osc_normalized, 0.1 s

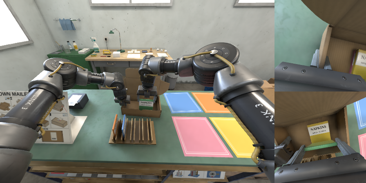R 610 -6 114, 13 0 -99, 0 -100 0, 99. L 641 164 24, 36 1 -93, 1 -100 -1, 9. Base. Head 6 38. Camera 135 9 561, 78 8 -62, 10 -99 0

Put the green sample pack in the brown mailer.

[0.057, -0.001, -0.033, 0.004, -0.076, 0.001, -0.66, 0.000, 0.000, 0.000, 0.000, 0.000, 0.000, 1.00, 0.000, 0.000, 0.000, 0.000, 0.000]
